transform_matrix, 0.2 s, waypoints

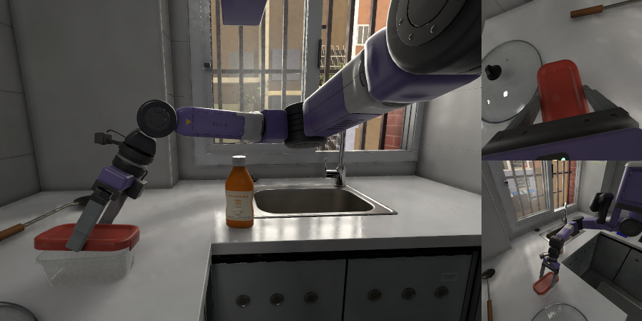R 556 499 89, -14 51 -85, 99 7 -12, 97. Camera 120 217 307, 98 -4 -18, -4 -100 -1
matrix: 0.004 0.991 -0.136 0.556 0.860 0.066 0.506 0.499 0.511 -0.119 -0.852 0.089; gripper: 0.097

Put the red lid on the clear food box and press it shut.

matrix: 0.009 0.992 -0.128 0.556 0.867 0.056 0.496 0.502 0.499 -0.116 -0.859 0.088; gripper: 0.087
